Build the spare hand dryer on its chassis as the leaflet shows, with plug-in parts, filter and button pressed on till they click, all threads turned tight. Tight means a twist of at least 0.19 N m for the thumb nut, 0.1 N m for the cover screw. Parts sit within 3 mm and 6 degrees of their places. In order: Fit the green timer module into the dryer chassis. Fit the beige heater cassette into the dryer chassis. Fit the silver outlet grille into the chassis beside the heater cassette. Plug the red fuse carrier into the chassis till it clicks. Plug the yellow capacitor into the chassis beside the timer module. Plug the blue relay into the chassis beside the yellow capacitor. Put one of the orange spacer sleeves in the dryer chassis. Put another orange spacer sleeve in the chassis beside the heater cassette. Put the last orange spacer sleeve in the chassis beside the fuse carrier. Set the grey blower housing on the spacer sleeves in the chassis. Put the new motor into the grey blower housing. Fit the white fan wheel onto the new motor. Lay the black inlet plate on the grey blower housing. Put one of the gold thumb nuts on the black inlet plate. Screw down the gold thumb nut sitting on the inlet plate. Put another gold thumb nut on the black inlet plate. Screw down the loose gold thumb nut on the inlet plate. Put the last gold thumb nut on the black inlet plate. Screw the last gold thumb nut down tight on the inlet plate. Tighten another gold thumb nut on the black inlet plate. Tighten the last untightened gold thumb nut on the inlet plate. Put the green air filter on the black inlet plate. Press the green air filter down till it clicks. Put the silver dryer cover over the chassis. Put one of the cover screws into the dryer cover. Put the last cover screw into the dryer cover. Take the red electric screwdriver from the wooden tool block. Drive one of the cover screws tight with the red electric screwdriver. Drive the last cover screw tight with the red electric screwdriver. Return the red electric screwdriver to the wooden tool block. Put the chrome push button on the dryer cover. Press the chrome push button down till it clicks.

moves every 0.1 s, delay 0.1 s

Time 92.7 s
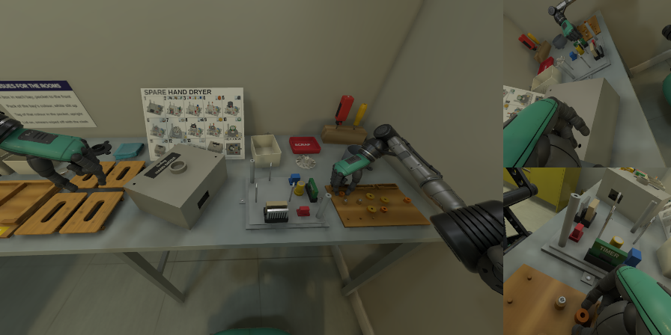C541 R582614350502597474400500494010t515528625i516563626m507544574r490540566l479539560e596566286 L406573317501600498405500468025t515481624i515425625m507457574r490460566l479461559e374536232

Rt500509499i500494500
Rt500510499i501494500
Rt500507498i501496499
Rt500512496i501491496m500500499r500500498l500500498
Rt501517494i502486494m500500497r500500497l501500497
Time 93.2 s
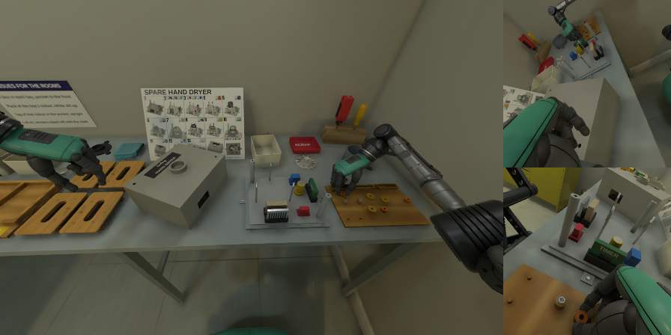C541 R582614350502597474400500494006t516531626i516559626m507544574r490540566l479539560e596566286 L406573317501600498405500468025t515481624i515425625m507457574r490460566l479461559e374536232

Rt501519494i503485494
Rm500500497r500500497l501501497
Ri502486495m500500497r500500497
Rm500500497l501500498
Rm500500497r500500497l500500498
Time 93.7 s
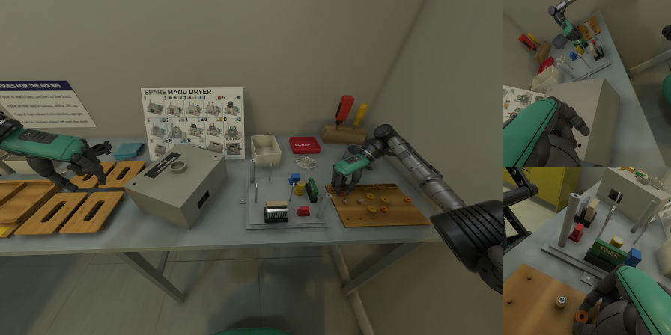C541 R582614350502597474400500494005t516531625i516558625m507544569r490540561l479540555e596566286 L406573317501600498405500468025t515481624i515425625m507457574r490460566l479461559e374536232

hold
R499499500500501500500m500500497r500501497l500500498
R497491500500502500500
R493481502500505500500t501515496i502487496m500500497r500501498l500501498
R484473504500512500500t501511497i501491497m500500497
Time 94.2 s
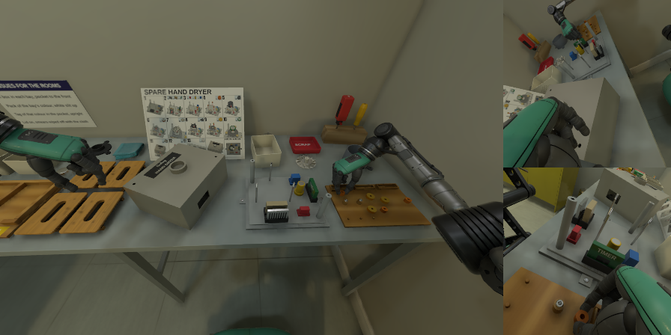C541 R581612350502597474400501497004t515532625i516558626m507544565r490541558l479540553e596566285 L406573317501600498405500468025t515481624i515425625m507457574r490460566l479461559e374536231

R474469507500519500500t501509498i501492498m500500498r499501499
R468471508500524500500i502491497m499500500l500501500
R465474509500527501500t501511497i502489496r500501500
R463478510499528501500t501513496i502487495r500501499l500501500e506508489
R461480510499529501500t502514496m500501499
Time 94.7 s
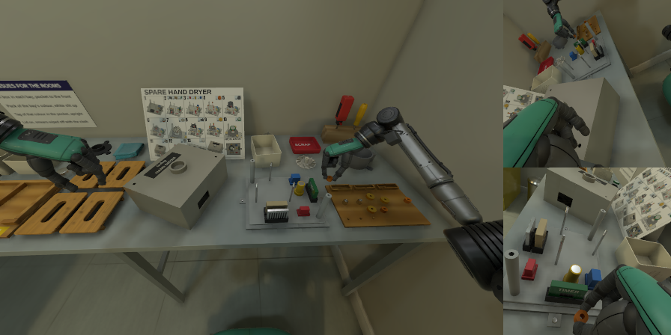C541 R564596355491597476409501540004t515532625i516559626m506544564r490542557l478541552e600570279 L406573317501600498405500468025t515481624i515425625m507457574r490460566l479461559e374536231

R461483510500530501500t502516495i502486495l500500499
R461485510500530500500t502517494i503484494
R460486509500530500500
R459488509500530501500t502517495i503485495
R459490510500530501500
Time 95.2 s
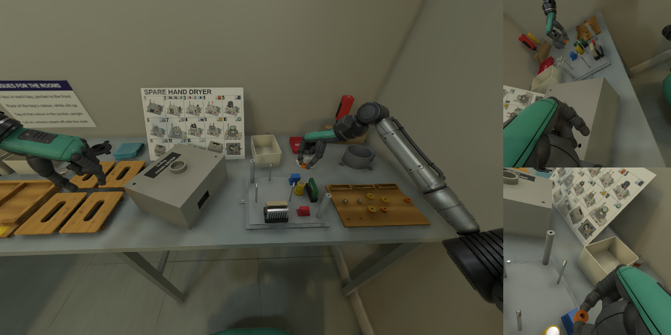C541 R542588360480597485444501583004t515533625i517559626m506545563r490543556l478541551e599574278 L407573317501600498405500468025t515481624i515425625m507457574r490460566l479461559e374536231

R460492510500530500500
R460495509500529500500
R462499508500527500500
R472504507501521500500
R483508504500514500500
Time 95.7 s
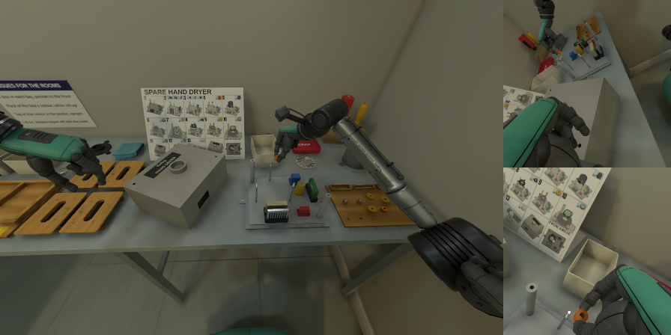C541 R522587365475597497489501599004t515533625i517559626m506545563r490543556l478541551e588577284 L407573317501600498405500468025t515481624i515425625m507457574r490460566l479461559e375536231

R492507502500507500500t502513496i501486495
Rt502508498i500490497
Rt502507498i500491497m500499501l501500501
Rr500500501
Rt500508498m500499502
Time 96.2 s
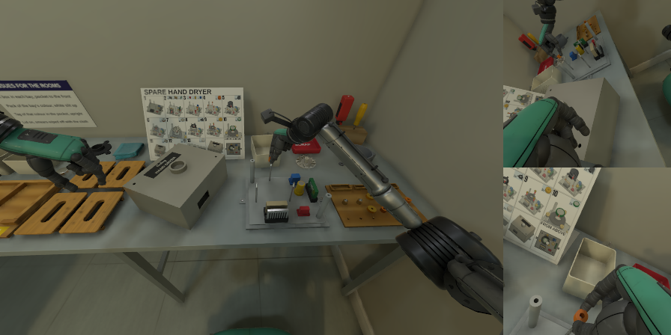C541 R520589366475597498496501600005t517532625i516559626m506545563r490543556l478541551e586577284 L407573317501600498405500468025t515481624i515425625m507457574r490460566l479461559e374536231

R502500499501500500500r500500501
R503500499503500501500
R502501499503500501500
R501502499
R501503499501500500500
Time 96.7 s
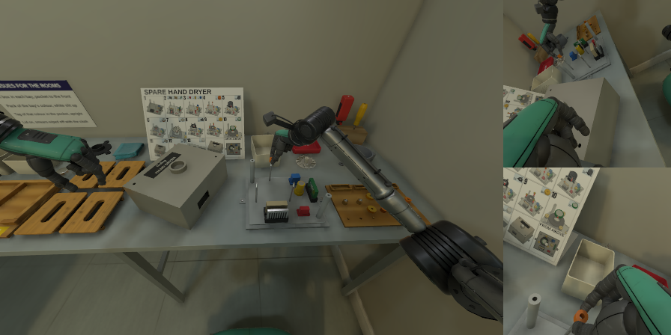C541 R521589366474597501496497600005t516532625i516559626m506544565r490543557l478541552e587579283 L406573317501600498405500468025t515481624i515425625m507457574r490460566l479461559e374536231

R501504500
R500504500
R500504500
R500505500
R500504500
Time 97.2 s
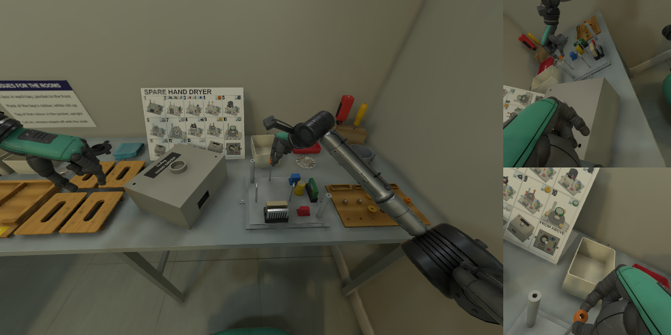C541 R521592366474597502496497600005t516532625i516559626m506544565r490543557l478541552e588580281 L406573317501600498405500468025t515481624i515425625m507457574r490460566l479461559e374536231

R500502499
hold
R501500500
hold
hold
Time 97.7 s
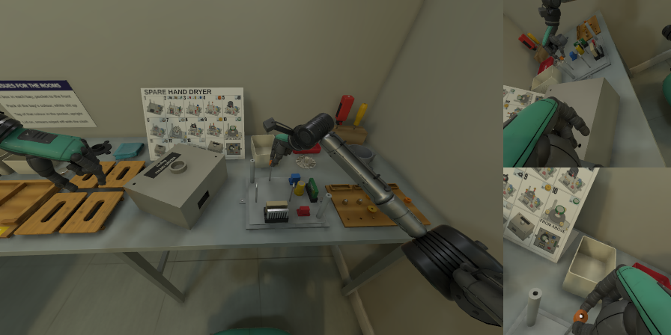C541 R521592366474597502496497600005t516532625i516559626m506544565r490543557l478541552e588580281 L407573317501600498405500468025t515481624i515425625m507457574r490460566l479461559e374536231

hold
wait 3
R501504500
R501510500
R501522500
R501533500
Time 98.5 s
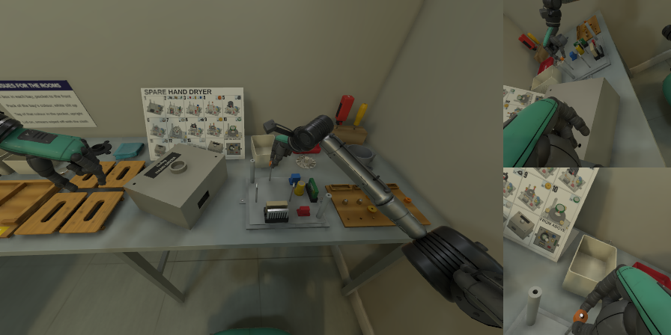C541 R521595366474597502496497600005t516532625i516559626m506544565r490543557l478541552e588581280 L407573317501600498405500468025t515481624i515425625m507457574r490460566l479461559e374536231

R501536500t499510497i502490497l500500501
R500534499t499511497i502489496
R501526499t499513497i502487496m500501499r500500499l500500499
R501518500t499514496i502486495
R500509500t499515495i502485494m500501498
